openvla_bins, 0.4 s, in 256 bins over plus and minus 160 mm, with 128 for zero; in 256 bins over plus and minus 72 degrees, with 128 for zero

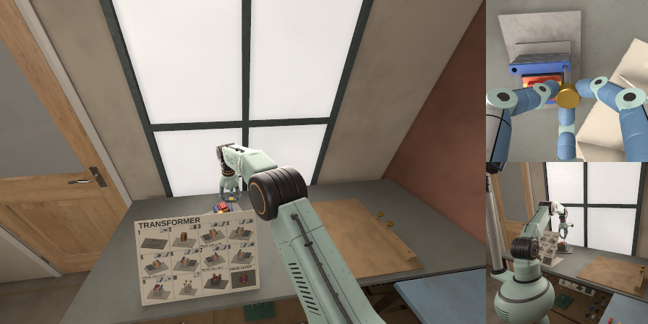R -58 178 786, 3 86 50, -4 50 -86, 19, tips 0 -17 146, 16 9 146, -14 8 146. Base. Camera 734, 0 -85 -53

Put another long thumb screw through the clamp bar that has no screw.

128 135 132 128 128 128 7 128 128 128 128 127 128 127 127 128 128 128 128
